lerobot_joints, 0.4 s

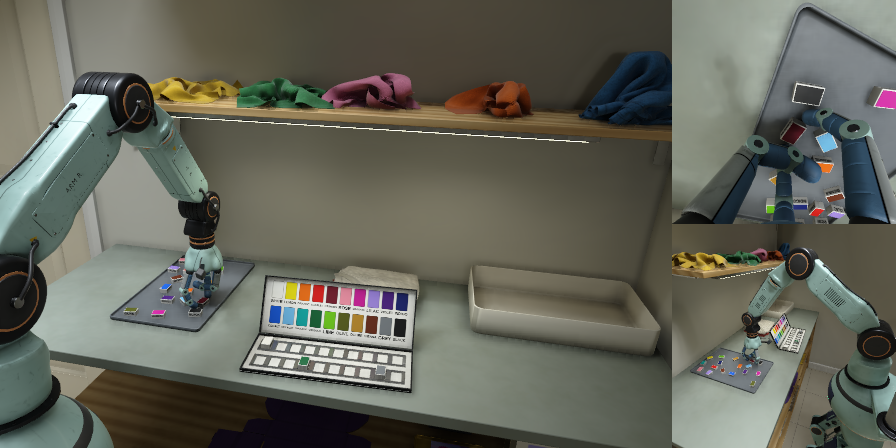R joints 5 42 97 1 35 -89, 509 -48 843, -1 0 -100, 13 99 0, 46, tips 0 28 102, 28 16 147, -28 16 147. Torso joints 289. Base. Camera -494 -592 1476, 91 20 -36, 22 -98 2
{"j1.pos": 5.1, "j2.pos": 41.5, "j3.pos": 96.6, "j4.pos": 1.1, "j5.pos": 35.3, "j6.pos": -88.5, "grip.pos": 32, "thumb_x.pos": 0.0, "thumb_y.pos": 28.4, "thumb_z.pos": 102.4, "index_x.pos": 27.8, "index_y.pos": 16.1, "index_z.pos": 147.0, "middle_x.pos": -28.1, "middle_y.pos": 16.0, "middle_z.pos": 146.6, "t1.pos": 289.3, "forward.pos": 0.0, "left.pos": 0.0, "turn_left.pos": 0.0}

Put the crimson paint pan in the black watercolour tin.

{"j1.pos": 5.2, "j2.pos": 41.5, "j3.pos": 96.7, "j4.pos": 1.1, "j5.pos": 35.3, "j6.pos": -88.5, "grip.pos": 23, "thumb_x.pos": 0.0, "thumb_y.pos": 28.3, "thumb_z.pos": 102.2, "index_x.pos": 18.8, "index_y.pos": 11.1, "index_z.pos": 146.6, "middle_x.pos": -19.0, "middle_y.pos": 11.1, "middle_z.pos": 146.3, "t1.pos": 289.4, "forward.pos": 0.0, "left.pos": -0.2, "turn_left.pos": 0.0}
